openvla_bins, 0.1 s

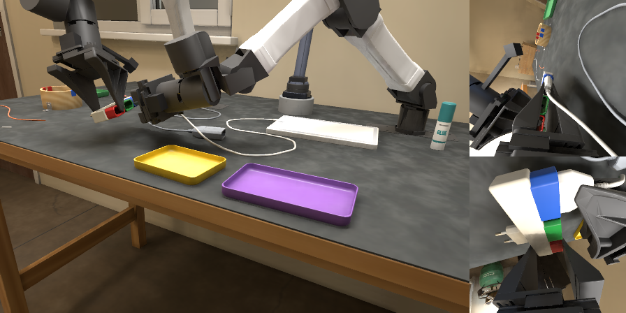R -242 -92 615, 21 97 -11, 95 -23 -20, 46. L -186 -124 677, -86 5 50, 25 91 34, 12. Camera 206, 4 -93 -36

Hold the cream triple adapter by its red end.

128 128 128 128 128 128 122 128 128 128 128 128 128 8
